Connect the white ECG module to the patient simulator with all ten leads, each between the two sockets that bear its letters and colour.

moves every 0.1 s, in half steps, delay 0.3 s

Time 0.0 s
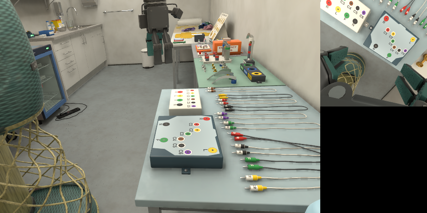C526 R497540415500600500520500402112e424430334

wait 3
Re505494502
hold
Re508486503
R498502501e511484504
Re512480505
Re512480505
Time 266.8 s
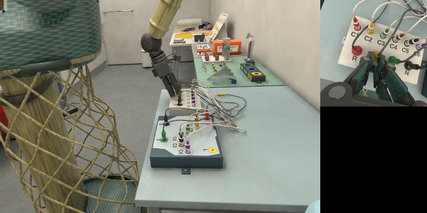C526 R510590474536593497490500400019e541431447

R500490500500500504500
R500474500503500510500
R501452497511498517500
R502436495519496524500
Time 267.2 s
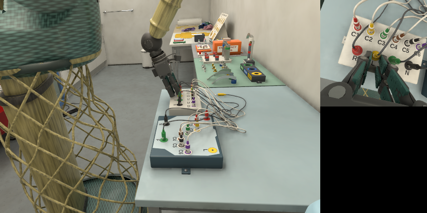C526 R510590474535594497490501400019e541430446

R504432496526496525500
R505436497529496523500
R509444500529496523500
R516448501530498525500
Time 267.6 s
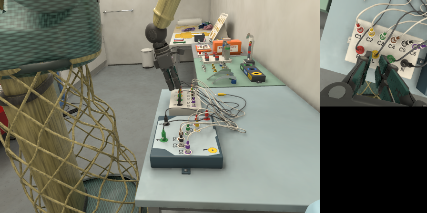C526 R510578474522597507492509401019e540415426

R529456504527500527500
R538466506521500530500
R551478513513500531500
R562488518506502530500
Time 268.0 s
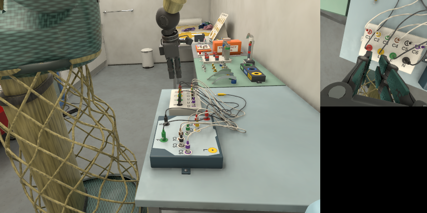C526 R513566473504596529490529405019e537406401

R571496523502502530500e471464632
R578502522497498535500e483494629
R584506517494496537500
R585510518491496536500
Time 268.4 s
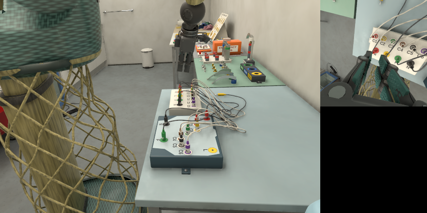C526 R525562476483591537482534408019e531395420

R582510522491494536500
R579510524490494534500
R579514521490492534500
R577518520493490535500
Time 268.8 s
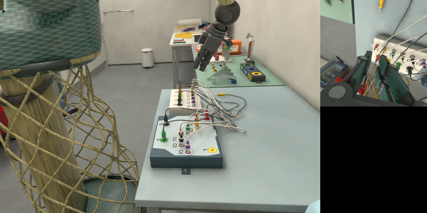C526 R543564480458585531476523406019e531403444

R571526518493490535500
R562534518493490535500
R550544516494492534500
R539556512499492534500
